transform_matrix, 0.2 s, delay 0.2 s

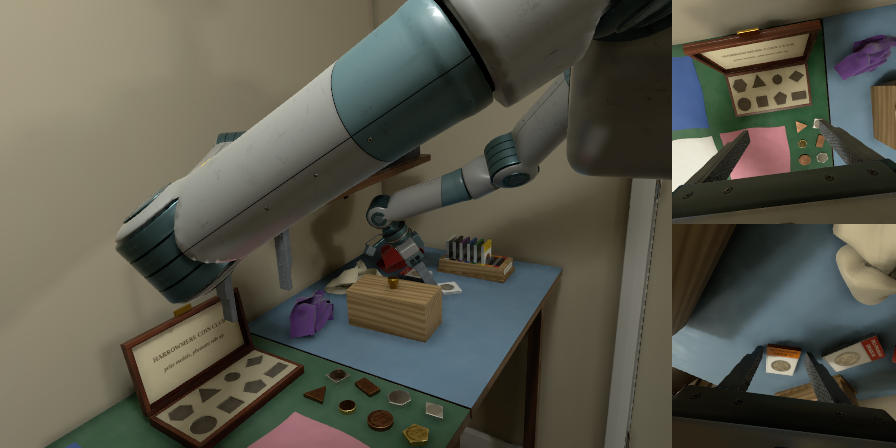R 557 -445 17, -36 -34 -87, 68 -73 1, 76. L 615 122 216, 0 0 -100, 0 -100 0, 128. Base. Camera 8 659 589, 59 -75 -30, -80 -60 -8
right matrix: 0.636 0.681 -0.362 0.557 0.588 -0.732 -0.344 -0.445 -0.499 0.005 -0.866 0.017; gripper: 0.076
left matrix: 1.000 0.000 -0.002 0.615 0.000 -1.000 0.001 0.122 -0.002 -0.001 -1.000 0.216; gripper: 0.128
base: 0.000 0.000 0.000

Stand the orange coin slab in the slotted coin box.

right matrix: 0.636 0.681 -0.362 0.557 0.589 -0.732 -0.344 -0.445 -0.499 0.005 -0.867 0.017; gripper: 0.064
left matrix: 1.000 0.000 -0.002 0.614 0.000 -1.000 0.001 0.122 -0.002 -0.001 -1.000 0.217
